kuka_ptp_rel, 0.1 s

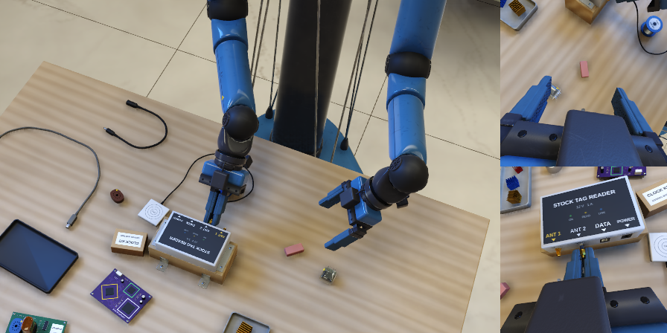R joints -18 -2 93 -24 -51 38, 563 -138 59, 70 -11 -70, -19 -98 -3, 8. L joints 3 15 89 34 -94 -73, 558 116 125, 15 -56 -82, -97 -25 -1, 94. Torso joints 749. Base. Camera 1398 35 1495, -57 -7 -82, -19 98 5

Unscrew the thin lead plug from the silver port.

R: PTP_REL {A1 -2.78, A2 1.82, A3 -2.79, A4 -6.73, A5 -4.20, A6 0.57}
R: GRIP(5.6)
